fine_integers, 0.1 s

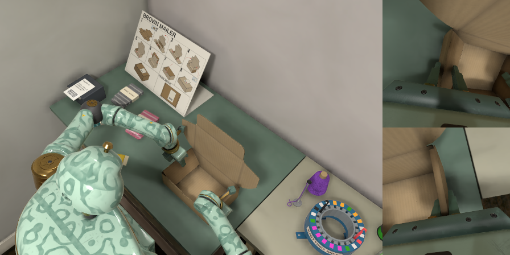R 471 -123 36, 51 -2 -86, -3 -100 1, 11. L 478 128 79, 21 -13 -97, -2 -99 13, 28. Base. Camera -30 -419 1258, 45 43 -79, 69 -72 0
47087,-12342,3570,30161,-436,8293,1079,47819,12816,7912,29951,-64,3227,2818,0,0,0

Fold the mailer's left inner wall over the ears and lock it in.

47304,-12339,2694,29982,-399,8781,800,48563,12882,6418,30546,-146,6119,1917,4,-5,-2
